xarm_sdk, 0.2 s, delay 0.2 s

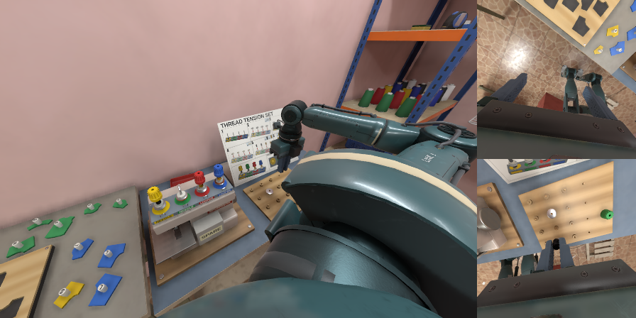R 240 -518 958, -1 1 -100, -35 -94 -1, 13. L 323 330 1111, 0 0 -100, 0 -100 0, 110. Base. Head -51 37. Camera 84 -67 1338, 50 -62 -60, -78 -63 0
right.set_servo_cartesian([239.7, -517.6, 958.0, -179.5, 0.7, -20.4])
right.set_gripper_position(98)
left.set_servo_cartesian([323.1, 329.6, 1111.5, 180.0, 0.0, 0.0])
left.set_gripper_position(850)
base.move(0.0, 0.0, 0.0)
head.move(-51.0, 37.1)

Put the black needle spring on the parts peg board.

right.set_servo_cartesian([197.7, -599.7, 890.4, -180.1, 0.4, -19.8])
right.set_gripper_position(68)
left.set_servo_cartesian([323.1, 329.5, 1111.8, 180.0, 0.0, 0.0])
head.move(-50.9, 37.1)
